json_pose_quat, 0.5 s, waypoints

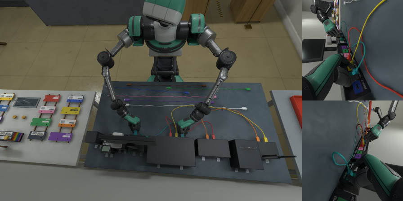R 736 -180 46, 75 2 -66, -4 100 -2, 4, tips 17 33 124, 17 60 125, 7 45 63, -10 43 56, -22 41 51. L 739 130 46, 70 1 -71, 1 100 2, 4, tips 17 -34 124, 17 -61 126, 7 -45 63, -10 -43 56, -22 -42 51. Base. Camera 908 13 939, -41 -11 -91, -7 99 -8
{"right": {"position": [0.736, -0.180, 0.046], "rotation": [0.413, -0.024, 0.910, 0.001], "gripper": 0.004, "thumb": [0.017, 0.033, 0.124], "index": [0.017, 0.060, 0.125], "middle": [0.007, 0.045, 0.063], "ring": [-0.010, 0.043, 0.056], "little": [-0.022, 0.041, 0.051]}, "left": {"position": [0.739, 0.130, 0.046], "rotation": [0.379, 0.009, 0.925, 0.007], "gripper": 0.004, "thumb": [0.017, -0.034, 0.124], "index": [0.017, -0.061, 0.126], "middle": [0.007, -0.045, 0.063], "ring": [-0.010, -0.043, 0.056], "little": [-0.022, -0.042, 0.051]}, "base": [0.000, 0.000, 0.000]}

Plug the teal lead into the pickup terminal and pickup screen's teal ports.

{"right": {"position": [0.744, -0.182, 0.045], "rotation": [0.404, -0.020, 0.915, -0.003], "gripper": 0.000, "thumb": [0.018, 0.063, 0.110], "index": [0.021, 0.029, 0.110], "little": [-0.021, 0.041, 0.052]}, "left": {"position": [0.748, 0.133, 0.044], "rotation": [0.371, 0.005, 0.929, 0.006], "gripper": 0.000, "thumb": [0.018, -0.066, 0.109], "index": [0.021, -0.029, 0.110], "middle": [0.006, -0.045, 0.063], "little": [-0.021, -0.041, 0.051]}}
